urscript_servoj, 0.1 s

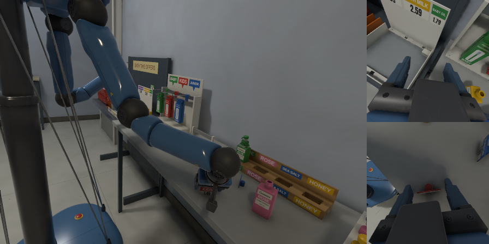R joints 74 30 57 35 -106 -117, 320 -618 36, 44 47 -76, 73 -69 0, 71. L joints 15 -6 127 0 -66 0, 539 339 200, 79 21 -57, 26 -97 0, 74. Torso joints 718. Base. Camera -146 -933 421, 68 68 -28, 73 -68 10
servoj([1.2982, 0.5186, 0.9869, 0.6128, -1.8578, -2.0401]) # right
rq_move(62) # right
servoj([0.2613, -0.1002, 2.2105, -0.0026, -1.1510, 0.0013]) # left
rq_move(55) # left
set_torso([0.718])
set_base([0.000, 0.000, 0.0000])

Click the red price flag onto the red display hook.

servoj([1.2921, 0.5232, 0.9372, 0.6061, -1.8145, -2.0627]) # right
set_base([0.000, 0.000, -0.0002])
